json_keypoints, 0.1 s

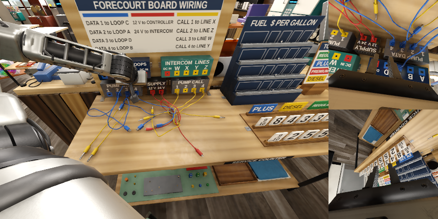R 445 -330 241, 64 0 -77, 0 100 0, 27. L 462 404 178, 62 37 -69, -52 85 -1, 27. Base. Head 32 43. Camera 110 44 472, 62 38 -68, 52 -85 0
{"right": {"points": [367.8, -329.7, 333.5, 444.6, -353.6, 241.4, 444.7, -306.1, 241.4]}, "left": {"points": [387.1, 358.9, 260.8, 449.3, 423.5, 177.8, 473.7, 383.6, 178.2]}, "base": [0.0, 0.0, 0.000], "head": [0.551, 0.750]}

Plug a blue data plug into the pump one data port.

{"right": {"points": [367.9, -329.8, 333.4, 444.8, -353.7, 241.3, 444.9, -306.2, 241.3]}, "left": {"points": [378.0, 357.8, 247.2, 428.8, 426.3, 160.0, 456.2, 392.2, 160.2]}, "base": [0.1, 0.0, 0.000], "head": [0.549, 0.750]}
